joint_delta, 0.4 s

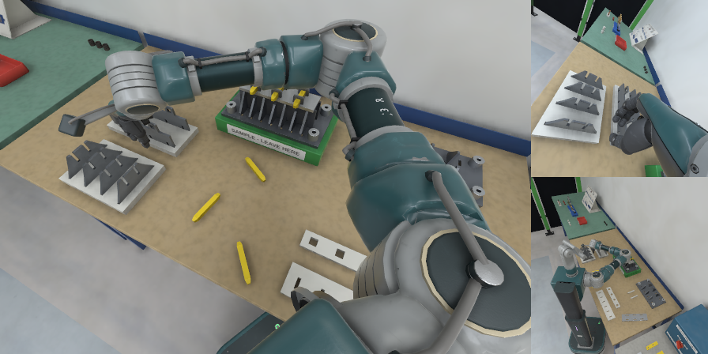R joints 88 38 -89 108 51 -71 66, 583 -32 130, 6 2 -100, 98 19 7, 19, tips 15 30 125, 24 64 126, 7 63 126, -10 40 66, -22 39 59. Torso joints 680. Base. Head -35 56. Camera 112 -44 539, 46 -32 -83, -57 -82 0

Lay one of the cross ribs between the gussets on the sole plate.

R478455484479508600400501t500500500i500500500m500501500r500500500l501500499 T502 B500500500 E500500
